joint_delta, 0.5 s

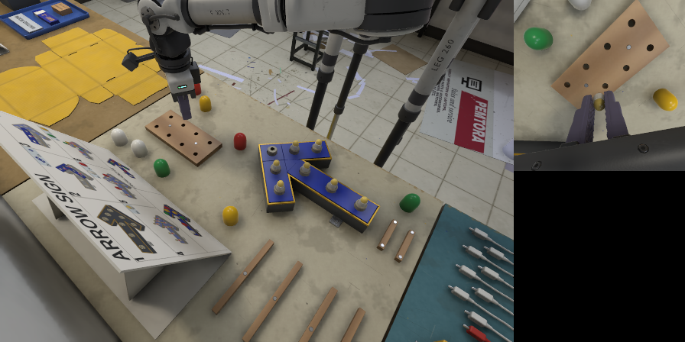R joints -21 105 103 103 78 75 -49, 684 -240 102, 0 0 -100, -48 -87 -1, 14. Torso joints 646. Base. Camera 977 205 548, -48 -36 -80, -64 77 4

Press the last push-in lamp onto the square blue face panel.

R301523480674517476525492
